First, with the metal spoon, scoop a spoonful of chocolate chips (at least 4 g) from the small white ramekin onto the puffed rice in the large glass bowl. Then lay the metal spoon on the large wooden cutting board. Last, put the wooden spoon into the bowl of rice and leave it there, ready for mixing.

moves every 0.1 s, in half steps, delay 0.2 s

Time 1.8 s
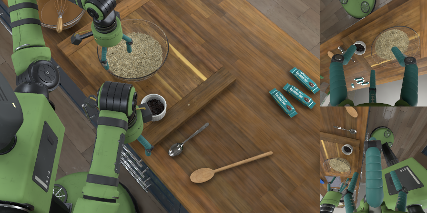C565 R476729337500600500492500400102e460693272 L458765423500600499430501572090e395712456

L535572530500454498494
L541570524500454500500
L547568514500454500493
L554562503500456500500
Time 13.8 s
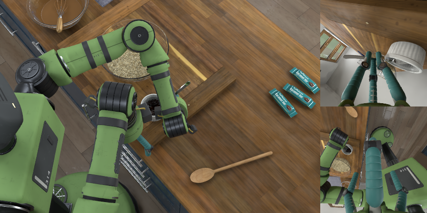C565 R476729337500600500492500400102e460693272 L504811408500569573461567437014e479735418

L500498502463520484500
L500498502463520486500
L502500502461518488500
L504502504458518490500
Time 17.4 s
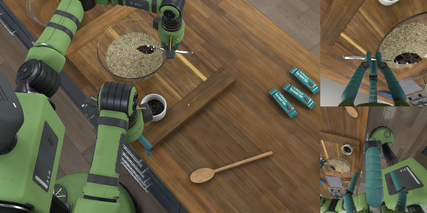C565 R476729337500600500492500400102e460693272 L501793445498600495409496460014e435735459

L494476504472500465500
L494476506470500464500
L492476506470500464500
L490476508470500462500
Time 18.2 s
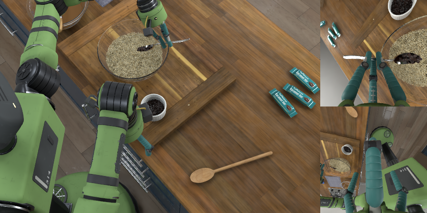C565 R476729337500600500492500400102e460693272 L499784447541583461413523457014e408748463

L483484513470500464500
L481484515472500465500
L481486515472500465500
L481486515470500464500
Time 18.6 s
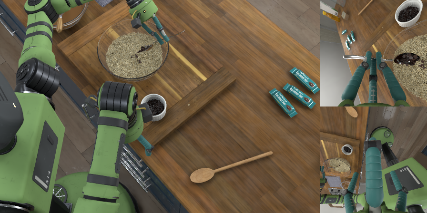C565 R476729337500600500492500400102e460693272 L496781449557563447419533452014e398757461

L479488517470500464500
L479490517470500464500
L479492517472500465500
L479492517474500467500e497560472
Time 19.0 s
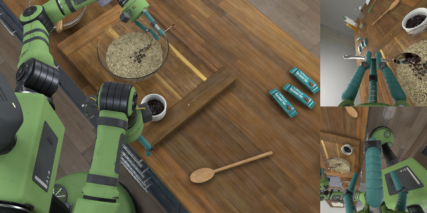C565 R476729337500600500492500400102e460693272 L492779452568538438427541445014e392766457

L481494515475500471500
L487496511481500479500
L492498506489500485500
L496498502
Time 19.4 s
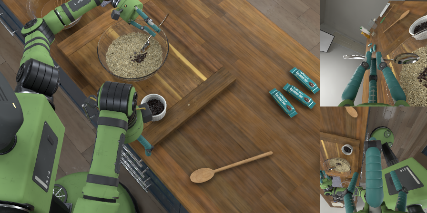C565 R476729337500600500492500400102e460693272 L489778455574513434436545438014e391777452

L498500502498500498500
hold
hold
hold
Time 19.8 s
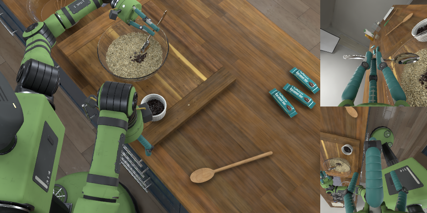C565 R476729337500600500492500400102e460693272 L488778456574507433438546436014e391779450

L504492496502500504500
L508482490506498510500
L521466481513496521500
L532460470519496529500
L544462458522494533500
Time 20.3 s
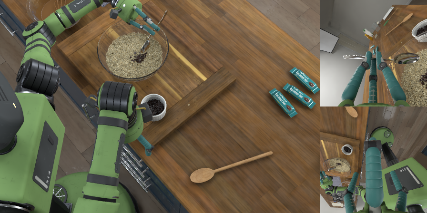C565 R476729337500600500492500400102e460693272 L489776455574510434437545436013e391778451

L550476450524494535500
L555494449524494535500
L557510447524494535500
L555524449522494535500
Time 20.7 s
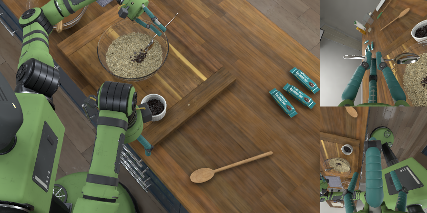C565 R476729337500600500492500400102e460693272 L496770449572533439431540440013e392766457

L552536451522494535500
L548544454522494535500
L546552458524494537500
L542558462524494537500
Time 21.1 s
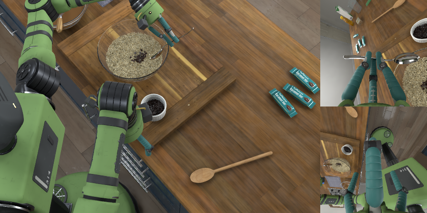C565 R476729337500600500492500400102e460693272 L506773440564556448425532443013e401754462

L538564464524494537500
L534568468524492535500
L529570471524492535500
L525574475524494535500e595462477
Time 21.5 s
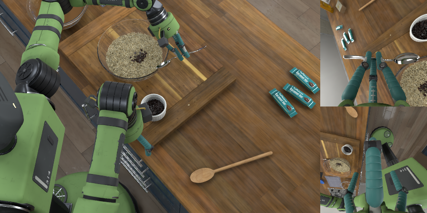C565 R476729337500600500492500400102e460693272 L513784432550577459420522444013e416744463

L523576477524494535500e600462471
L519578481524494535500e602466463
L517578483524494535500e602476455
L513582487524494535500
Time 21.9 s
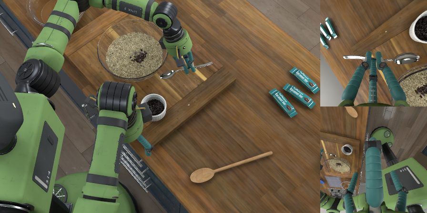C565 R476729337500600500492500400102e460693272 L519797427532591474419513443013e433737460

L511580489522494535500e595506445
L506572490519494529500e579518450
L504562492515496523500e564522455
L502550496509498512500e540516470
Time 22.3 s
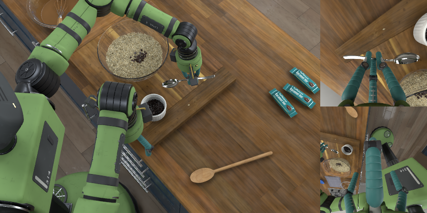C565 R476729337500600500492500400102e460693272 L521812425512599489419503441013e451734451

L500538500
L500524502
L500514502500500500514
L500508500
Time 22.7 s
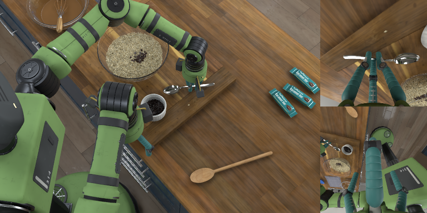C565 R476729337500600500492500400102e460693272 L522822424501600496420498440013e460738445

hold
hold
hold
hold
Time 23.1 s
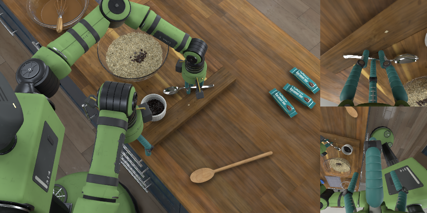C565 R476729337500600500492500400102e460693272 L522824424501600496420498440028e460739445

L500492500
L502482496500500500503
L507470480
L514464461500500500504
L524472427
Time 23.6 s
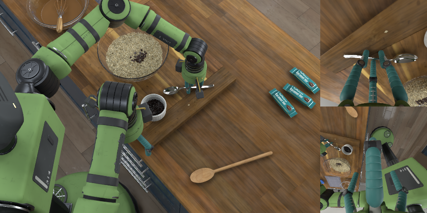C565 R476729337500600500492500400102e460693272 L522823424501600496420498440029e460738445

L533484399
L538496380500498500500
L540502374500494500505
L538506374498492500500
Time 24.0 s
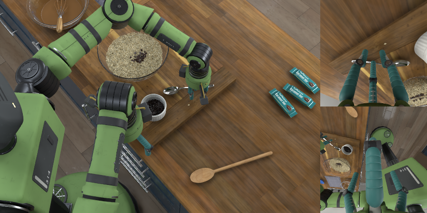C565 R476729337500600500492500400102e460693272 L526818413501600496420498440033e465736440

L540504374498490498500e556502411
L540506376498488498500
L540506374498488498504
L540510374496486498500
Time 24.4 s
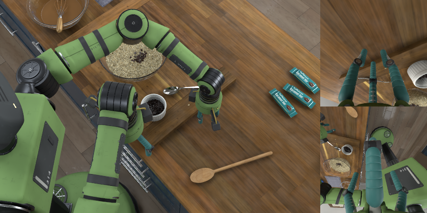C565 R476729337500600500492500400102e460693272 L533818390501600495423498436038e475737426

L540510374496488498500
L540510376498488498500
L538508380498488498500
L531506403498490498500
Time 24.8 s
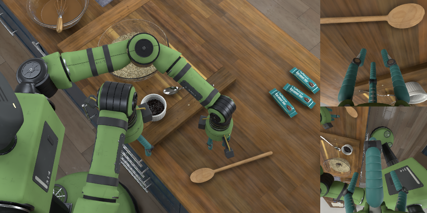C565 R476729337500600500492500400102e460693272 L540820367502600494428497430042e483740407

L521504433498492498500
L512502469
hold
hold
